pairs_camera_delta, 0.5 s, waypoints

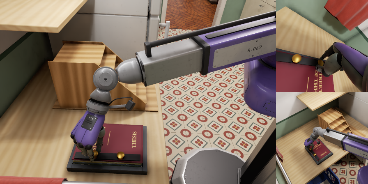R -132 185 592, -4 79 62, -42 55 -73, 3, tips 17 29 123, 17 63 122, 7 32 70, -8 28 64, -17 31 56. Base. Camera 576, 4 -79 -62

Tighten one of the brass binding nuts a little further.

position x=+0 y=-1 z=-1 rotation rx=+1.3 ry=-20.3 rz=-15.9 grip=+3 thumb thumb_x=-1 thumb_y=+0 thumb_z=-2 index index_x=-1 index_y=+0 index_z=+0 middle middle_x=-1 middle_y=+2 middle_z=+8 ring ring_x=-1 ring_y=+1 ring_z=+7 little little_x=+0 little_y=+1 little_z=+7 | base forward=+0 left=+0 turn_left=+0.0
